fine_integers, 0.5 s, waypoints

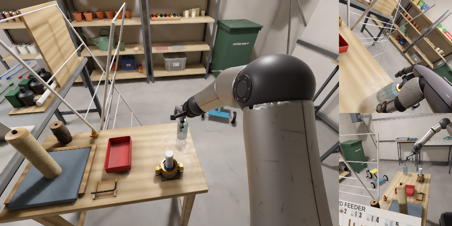R 591 -195 174, 3 13 -99, 100 -1 3, 48, tips 13 -2 104, 13 80 105, 5 36 62, -8 34 55. Base. Camera 132 -24 652, 73 -21 -66, -28 -96 0
59099,-19522,17422,-21821,-21569,-1712,4768,1299,-189,10421,1296,8047,10541,509,3630,6199,-819,3375,5522,0,0,0

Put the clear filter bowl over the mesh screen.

65921,-24678,15917,-20574,-23747,31,4814,1314,-232,10405,1300,8067,10538,534,3666,6183,-820,3367,5522,5,1,1
